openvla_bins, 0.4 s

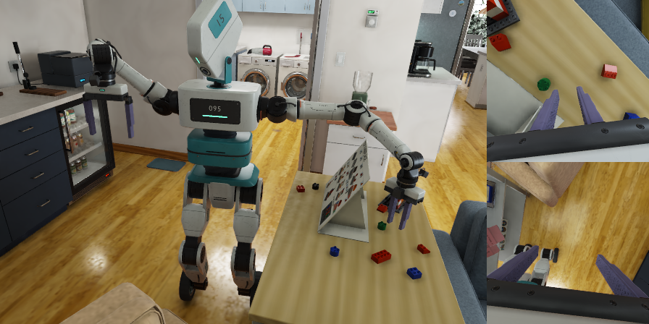R -452 -102 1208, -3 91 41, -99 -9 12, 128. L 579 231 1335, -2 91 42, 56 36 -74, 40. Base. Camera 812, 3 -91 -41

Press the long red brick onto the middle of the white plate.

128 128 128 128 128 128 255 128 128 128 128 128 128 79 143 128 129
